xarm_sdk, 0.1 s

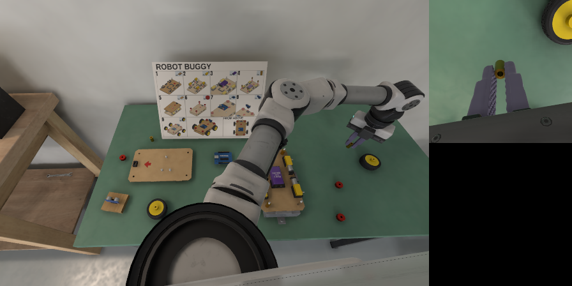R 571 -566 80, 2 -1 -100, -74 -67 -1, 12. Base. Head -7 54. Camera 242 -10 634, 58 -7 -81, -13 -99 0
arm.set_servo_cartesian([570.6, -566.4, 79.6, -179.7, -1.1, -48.0])
arm.set_gripper_position(90)
base.move(0.0, 0.0, 0.0)
head.move(-7.4, 54.3)

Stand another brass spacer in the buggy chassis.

arm.set_servo_cartesian([573.9, -512.5, 102.3, -179.6, -0.3, -46.0])
arm.set_gripper_position(0)
